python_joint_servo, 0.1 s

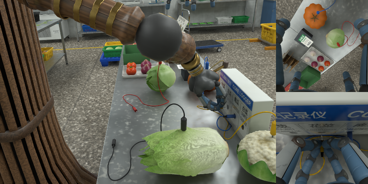R joints 19 70 -109 92 34 -69 -137, 749 42 74, 53 2 -85, -57 -73 -37, 11, tips 0 -14 176, 13 0 175, 3 17 177, -17 -3 177. L joints 63 97 -80 102 99 -98 130, 665 385 456, 0 0 -100, 0 -100 0, 195, tips 0 110 179, 110 0 179, 0 -110 179, -110 0 179. Torso joints 443. Camera 478 -913 571, -7 91 -41, 100 5 -5
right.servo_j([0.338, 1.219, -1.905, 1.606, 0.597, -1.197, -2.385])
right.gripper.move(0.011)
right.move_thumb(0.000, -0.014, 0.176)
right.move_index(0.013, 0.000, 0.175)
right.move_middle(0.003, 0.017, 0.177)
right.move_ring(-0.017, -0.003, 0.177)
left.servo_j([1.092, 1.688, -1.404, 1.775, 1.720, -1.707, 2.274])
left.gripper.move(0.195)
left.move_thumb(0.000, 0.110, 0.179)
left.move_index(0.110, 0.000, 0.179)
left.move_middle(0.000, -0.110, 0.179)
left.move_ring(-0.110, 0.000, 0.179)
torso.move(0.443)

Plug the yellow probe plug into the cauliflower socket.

right.servo_j([0.337, 1.219, -1.903, 1.601, 0.599, -1.194, -2.388])
right.gripper.move(0.000)
right.move_index(0.012, 0.000, 0.175)
right.move_middle(0.000, 0.013, 0.175)
right.move_ring(-0.013, 0.000, 0.175)
